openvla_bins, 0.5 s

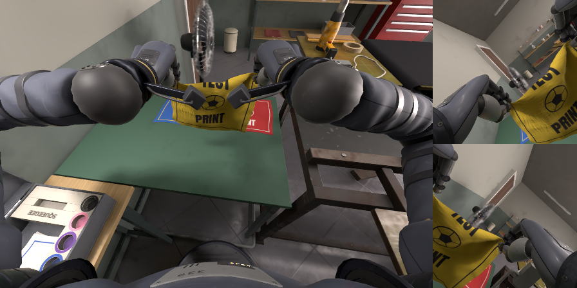R 104 -164 394, 0 0 100, -14 -99 0, 0, tips 21 47 121, 17 59 126, 6 43 123, -13 47 122, -27 49 109. L -104 -163 396, 0 0 100, -14 99 0, 0, tips 15 -38 122, 22 -51 126, 3 -46 124, -13 -47 121, -28 -49 110. Base. Head 0 52. Camera 556, 0 -62 -79

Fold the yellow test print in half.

128 128 128 128 128 128 0 128 128 128 128 128 128 128 128 128 128 128 128 128 128 128 128 128 128 128 128 128 0 128 128 128 128 128 128 128 128 128 128 128 128 128 128 128 128 128 128 128 128
